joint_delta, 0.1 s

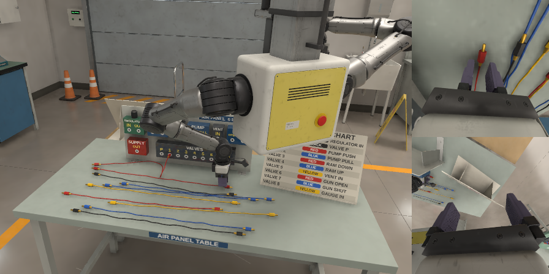R joints 8 114 8 127 119 -88 37, 326 -402 525, 0 0 -100, 0 -100 0, 94. L joints 65 21 -122 110 51 -61 -22, 295 53 31, -5 -5 -100, -80 60 0, 26. Torso joints 523. Base. Camera -764 652 828, 82 -39 -43, -42 -91 3

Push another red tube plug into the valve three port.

R500499499501499501501500 L490494489478491517499500 B500500500
